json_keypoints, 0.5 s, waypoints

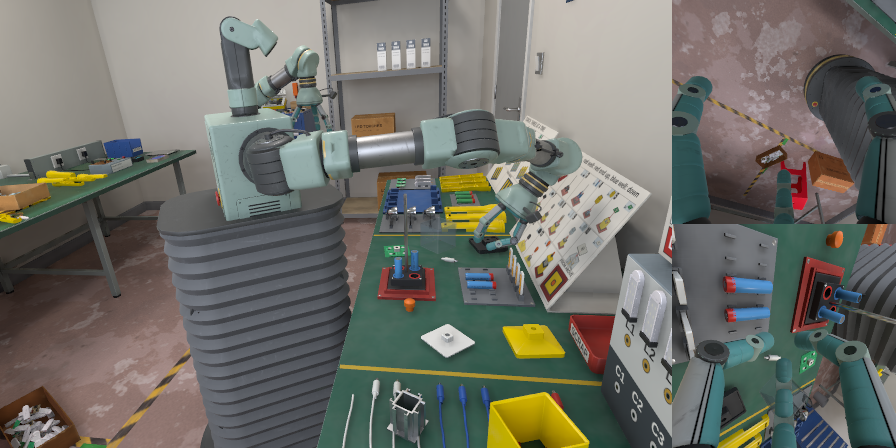R 508 -256 113, -56 25 -79, -47 69 55, 25, tips 0 -20 146, 18 10 146, -18 10 146. L 304 450 315, 0 0 -100, 50 -87 0, 142, tips 0 82 147, 71 -41 147, -71 -41 147. Base. Camera -86 -995 532, 27 89 -37, 94 -32 -8
{"right": {"points": [575.8, -286.2, 207.6, 519.0, -271.8, 100.5, 497.9, -240.8, 125.3], "thumb": [0.0, -20.3, 146.0], "index": [17.9, 10.3, 146.4], "middle": [-17.9, 10.2, 146.3]}, "left": {"points": [303.6, 450.5, 434.5, 344.5, 380.3, 314.6, 263.3, 520.6, 314.4], "thumb": [0.0, 82.0, 146.6], "index": [71.1, -41.0, 146.5], "middle": [-71.1, -41.0, 146.5]}, "base": [0.0, 0.0, 0.000]}

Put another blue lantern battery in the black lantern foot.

{"right": {"points": [595.2, -287.3, 197.7, 529.7, -287.7, 94.7, 531.3, -244.3, 103.0], "thumb": [0.0, -20.0, 145.9], "index": [17.2, 9.6, 146.2], "middle": [-17.5, 10.6, 146.1]}, "left": {"points": [303.8, 450.0, 434.4, 344.7, 379.8, 314.5, 263.5, 520.1, 314.3]}, "base": [0.1, 0.1, 0.001]}
